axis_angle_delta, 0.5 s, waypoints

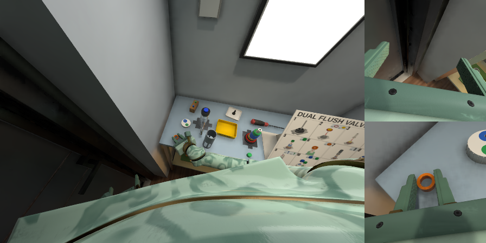R 402 -46 17, 79 36 -50, 41 -91 -1, 28. L 211 242 24, 76 20 -61, 25 -97 0, 110. Base. Camera 92 -15 670, 53 -11 -84, -21 -98 0

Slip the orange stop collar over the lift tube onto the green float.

right position: -2.2 -1.4 2.8; rotation: 0.00 0.01 -1.00 5.1; gripper: 2.2
left position: 0.0 0.0 0.0
base: 0.0 0.0 0.0
